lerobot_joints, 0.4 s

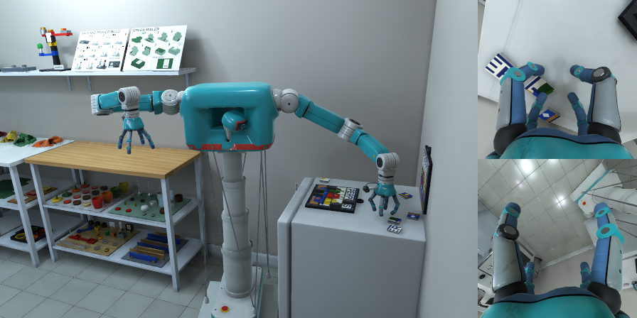R joints 49 84 -30 128 101 -102 -33, 335 -349 334, 0 0 -100, 0 100 0, 126, tips 0 -73 123, 72 0 123, 0 72 123, -72 0 123. L joints -6 63 3 73 -114 79 -133, 287 676 42, 1 0 -100, -41 -91 0, 55, tips 0 34 123, 35 0 123, 0 -34 123, -35 0 123. Torso joints 593. Base. Camera 1764 307 756, -94 -15 -31, -14 99 -4
{"right_j1.pos": 49.4, "right_j2.pos": 83.5, "right_j3.pos": -30.1, "right_j4.pos": 127.8, "right_j5.pos": 101.1, "right_j6.pos": -102.0, "right_j7.pos": -33.1, "right_grip.pos": 100, "right_thumb_x.pos": 0.0, "right_thumb_y.pos": -72.6, "right_thumb_z.pos": 123.2, "right_index_x.pos": 72.4, "right_index_y.pos": 0.0, "right_index_z.pos": 123.3, "right_middle_x.pos": 0.0, "right_middle_y.pos": 72.4, "right_middle_z.pos": 123.3, "right_ring_x.pos": -72.4, "right_ring_y.pos": 0.0, "right_ring_z.pos": 123.3, "left_j1.pos": -5.6, "left_j2.pos": 63.1, "left_j3.pos": 2.9, "left_j4.pos": 72.7, "left_j5.pos": -114.4, "left_j6.pos": 79.0, "left_j7.pos": -133.2, "left_grip.pos": 44, "left_thumb_x.pos": 0.0, "left_thumb_y.pos": 34.3, "left_thumb_z.pos": 123.0, "left_index_x.pos": 34.6, "left_index_y.pos": 0.0, "left_index_z.pos": 122.9, "left_middle_x.pos": 0.0, "left_middle_y.pos": -34.5, "left_middle_z.pos": 123.1, "left_ring_x.pos": -34.6, "left_ring_y.pos": 0.0, "left_ring_z.pos": 123.4, "t1.pos": 593.1, "forward.pos": 0.0, "left.pos": 0.0, "turn_left.pos": 0.0}

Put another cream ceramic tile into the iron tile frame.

{"right_j1.pos": 49.4, "right_j2.pos": 83.6, "right_j3.pos": -30.1, "right_j4.pos": 127.9, "right_j5.pos": 101.2, "right_j6.pos": -102.0, "right_j7.pos": -33.1, "right_grip.pos": 100, "right_thumb_x.pos": 0.0, "right_thumb_y.pos": -72.5, "right_thumb_z.pos": 123.2, "right_index_x.pos": 72.3, "right_index_y.pos": 0.0, "right_index_z.pos": 123.3, "right_middle_x.pos": 0.0, "right_middle_y.pos": 72.3, "right_middle_z.pos": 123.3, "right_ring_x.pos": -72.3, "right_ring_y.pos": 0.0, "right_ring_z.pos": 123.3, "left_j1.pos": 6.4, "left_j2.pos": 62.7, "left_j3.pos": -1.6, "left_j4.pos": 55.0, "left_j5.pos": -114.8, "left_j6.pos": 78.3, "left_j7.pos": -146.7, "left_grip.pos": 44, "left_thumb_x.pos": 0.0, "left_thumb_y.pos": 34.4, "left_thumb_z.pos": 123.0, "left_index_x.pos": 33.9, "left_index_y.pos": 0.0, "left_index_z.pos": 122.9, "left_middle_x.pos": 0.0, "left_middle_y.pos": -34.2, "left_middle_z.pos": 123.1, "left_ring_x.pos": -34.7, "left_ring_y.pos": 0.0, "left_ring_z.pos": 123.3, "t1.pos": 592.7, "forward.pos": 0.0, "left.pos": 0.0, "turn_left.pos": 0.0}
